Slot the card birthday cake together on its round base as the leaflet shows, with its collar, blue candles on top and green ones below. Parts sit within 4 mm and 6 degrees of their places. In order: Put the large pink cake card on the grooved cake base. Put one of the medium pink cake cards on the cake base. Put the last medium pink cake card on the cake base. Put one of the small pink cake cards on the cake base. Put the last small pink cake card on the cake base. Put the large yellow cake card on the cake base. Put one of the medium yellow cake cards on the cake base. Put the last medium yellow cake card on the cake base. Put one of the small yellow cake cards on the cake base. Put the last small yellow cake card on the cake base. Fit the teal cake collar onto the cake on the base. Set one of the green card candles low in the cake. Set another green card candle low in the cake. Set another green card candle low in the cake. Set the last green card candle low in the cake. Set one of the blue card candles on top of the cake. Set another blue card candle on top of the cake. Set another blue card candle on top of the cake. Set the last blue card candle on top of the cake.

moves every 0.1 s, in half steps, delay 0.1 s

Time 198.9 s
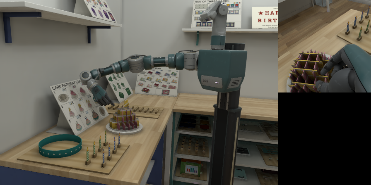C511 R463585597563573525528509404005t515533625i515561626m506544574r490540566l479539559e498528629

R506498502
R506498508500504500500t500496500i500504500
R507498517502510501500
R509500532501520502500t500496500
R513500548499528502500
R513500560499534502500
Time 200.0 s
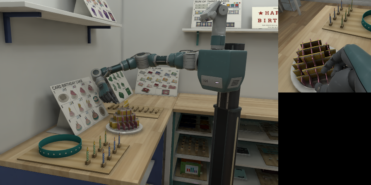C511 R466586616566575500489509401011t515528625i516565626m506544574r490540566l479539559e510525658

R515502567499540504500
R516502565499538504500
R516502565501538502500
R516502565501538502500
R516502565501538502500
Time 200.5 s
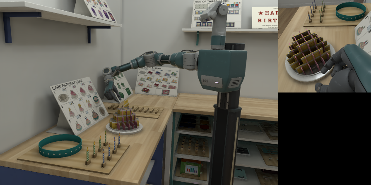C511 R469587632560576477455509411011t515528625i516565626m506544574r490540566l479539559e525523675

R516502565499538502500
R516502565499538502500
R516502565501540504500
R516502563501540504500e563498534
R518502564501538502500e563506532
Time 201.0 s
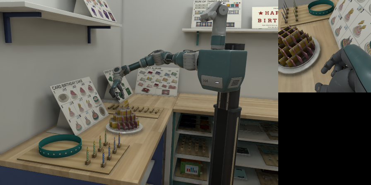C511 R472588648547578458428507431011t515528625i516565626m506544574r490540566l479539559e541520687

R516502563499538502500
R516502563499538502500
R516504563501538502500
R517502562501538502500
R517502562501538504500
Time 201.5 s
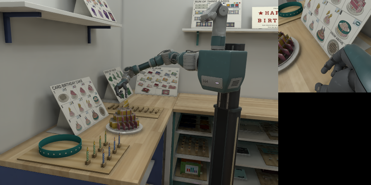C511 R475590665529578445409506460011t515528625i516565626m506544574r490540566l479539559e557520693

R517502562501538504500
R515504561499538502500
R515504561499538502500
R515504561501540502500
R515502559501540502500
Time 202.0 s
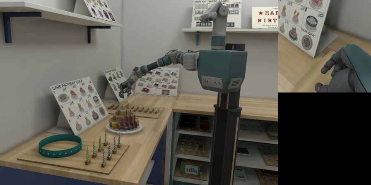C511 R478591681507579439400504493011t515528625i516565626m506544574r490540566l479539559e571519696

R515502559501538502500
R515502559501538502500
R515504555499536502500
R513506546499532502500
R508514530501520502500
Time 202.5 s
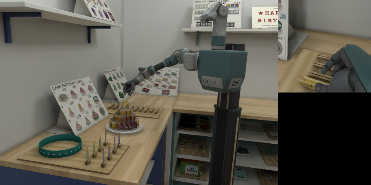C511 R481592697485579441404502527011t515528625i516565626m506544574r490540566l479539559e583518696

R502520513502510501500
R499516502
hold
hold
hold
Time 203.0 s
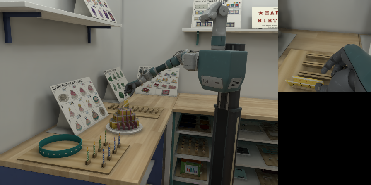C511 R482595701478579443407501536011t515528625i516565626m506544574r490540566l479539559e585520696

hold
hold
R497500497
R495500494
R495500494
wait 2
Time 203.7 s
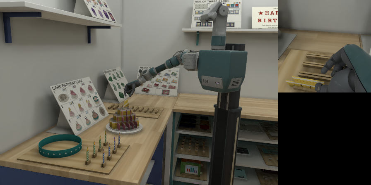C511 R481595701478579443407501536011t515528625i516565626m506544574r490540566l479539559e584520696

hold
R501508498t500507500i500495500
R501520498499502502500
R501526498t500507500i500494500e498536499
R501524498t500506500i501494500e498538499
R501516498t500505500i501494500e501530498
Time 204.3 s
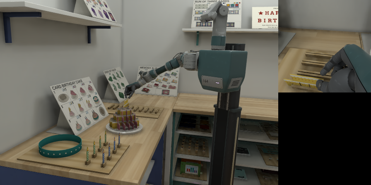C511 R481599701477579442407500537001t515535625i516559626m506544574r490540566l479539559e584524696

R501510496t500505500i501494500e501524498
Rt500503499
R499502498t500506498i501494498m500500498r500501499l500500499
Rm500500497r500500497l500500498
Rt500507498i501494498m500500497l500500497
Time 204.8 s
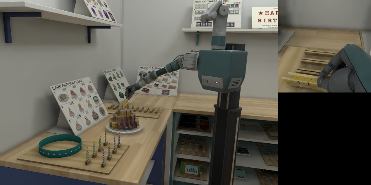C511 R481601701477579442407500537000t515540624i517553626m506544573r490540565l479539559e585528696

Rm500500497r500500497
R501496496m500500497l500501498
R501486496t500505499r499501498
R499472496e506500500
R500452487500494500500e511494499
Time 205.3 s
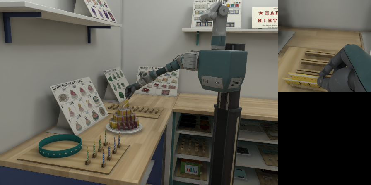C511 R481600701477579443407500537000t515540625i517553626m506544569r490541561l479540556e585528696

R499438477500488500500e506482500
R497448455501478498500e491482501
R495468434499468498500e479496502
R492480422499462498500e470506501
R492482422498462499500e464504502
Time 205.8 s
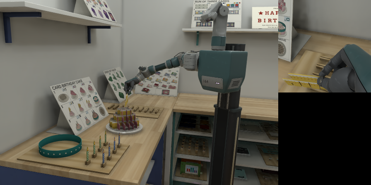C511 R481589691489579439402501520000t515541625i517554626m506544569r490541561l478540555e586524696

R493480420498462499500e460500500
R495482419499462498500e458502500
R493480419499462498500e454504499
R495482421499462498500e451506498
R495480421498462499500e447502496
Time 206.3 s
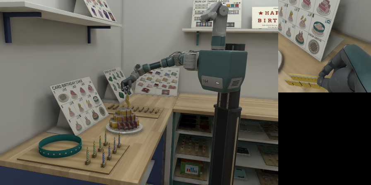C511 R480584671511578438401503486000t515541625i517554626m506544569r490541561l478540555e578523696

R495482421498460499500
R495482419497462497500
R493482420497462497500
R495480421499462498500
R495480421499462498500
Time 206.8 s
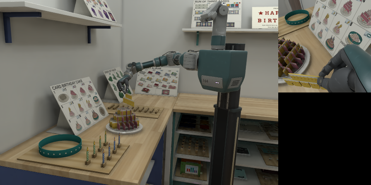C511 R479580652533576444412504453000t515541625i517554626m506544569r490541561l478540555e565523695

R495482419499462498500
R495482419498462499500
R495480419498462499500
R497480420499462498500
R497482420499462498500
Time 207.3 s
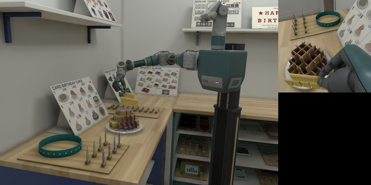C511 R478575632551575458433504426000t515541625i517554626m506544569r490541561l478540555e548523690

R497482420497462497500
R498480418496462499500
R500480418498462499500t502506498m500500499
R500480418498462499500
R499482420499462498500
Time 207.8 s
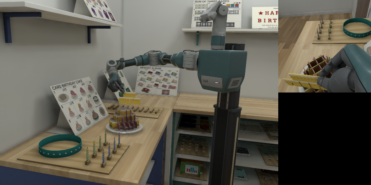C511 R477570612563574477461504408000t515541625i517554626m506544568r490541561l478540555e530522680

R501482421499462498500
R501482421499462498500
R501480421498462499500
R502480419498462499500
R502480419498462499500
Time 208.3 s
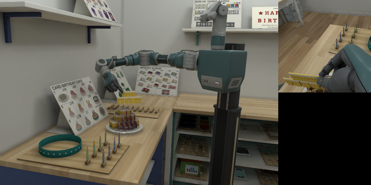C511 R476565593569573498495503400000t516541625i517554626m506544568r490541561l478540555e512521662

R501484421499464498500
R503502430499468498500
R503524440498472499500
R504544466500482500500
R504554487
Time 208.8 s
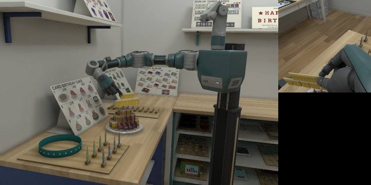C511 R476566575567572518524501403000t516541625i517554626m506544568r490541561l478540555e500523639

R504550501
R504536501e499510491
R502518499
hold
hold
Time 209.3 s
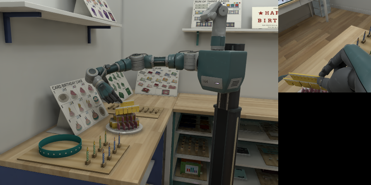C511 R476576575567571519525502403000t516541625i517554626m506544568r490541561l478540555e499526635

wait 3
R506498502
R508496502
Rt500505499
hold
hold
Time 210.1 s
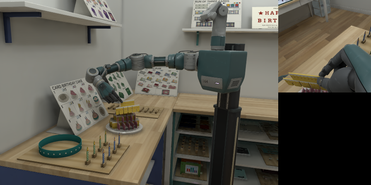C511 R476576575567572519525502403000t516541625i517554626m506544568r490541561l478540555e499526636

R502500499
R504502501499498502500
R504506501
R506508502497498503500
R506508500496498505500
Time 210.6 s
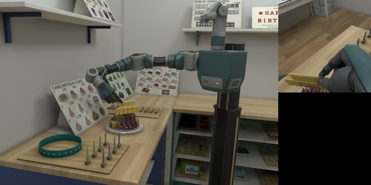C511 R476577575567572519526502403000t515541625i517554626m506544568r490541561l478540555e499526636

R506508502498498506500
R504508501498498506500
R504510501
R504508499499500502500
R504508499
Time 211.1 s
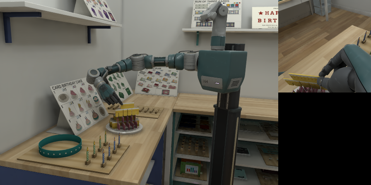C511 R476579576563575518527501404000t515541625i517554626m506544568r490541561l478540555e500527637

R504510499
R504510499
R502510499
R502508499
R502510501
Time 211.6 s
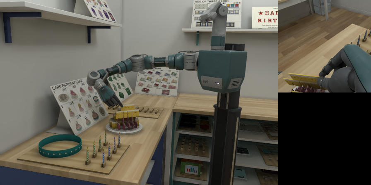C511 R477582576563575518527501404000t515541625i517554626m506544568r490541561l478540555e500528637

R504510501
R504510499
R504510499
R502510499
R502510501
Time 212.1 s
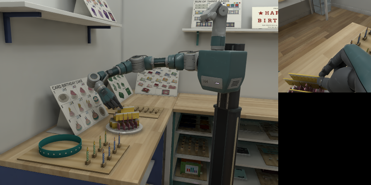C511 R477585576563575518527501404000t515541625i517554626m506544568r490541561l478540555e500529636

R502508501
R504508501
R504506499
hold
hold
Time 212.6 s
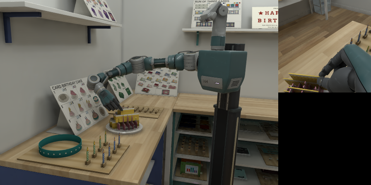C511 R476588576563575518527501404000t515541625i517554626m506544568r490541561l478540555e500530636

Rt502506498
hold
R504500501501500502500
R504502501
R504504501503502503500
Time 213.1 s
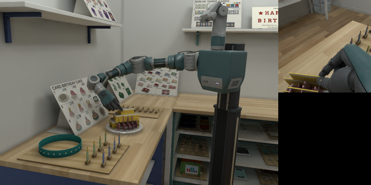C511 R476588576563575518527501404000t516541625i517554626m506544568r490541561l478540555e500530636

R502508499
R502510499
R502512499
R504510499
R504510499
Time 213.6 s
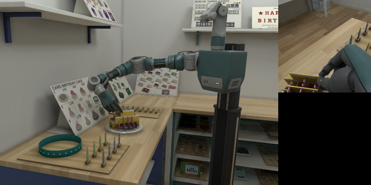C511 R476590576562576519526503403000t516541625i517554626m506544568r490541561l478540555e500531636

R504510499
R502510501
R502510501e499502491
R504510499e495500488
R504510499
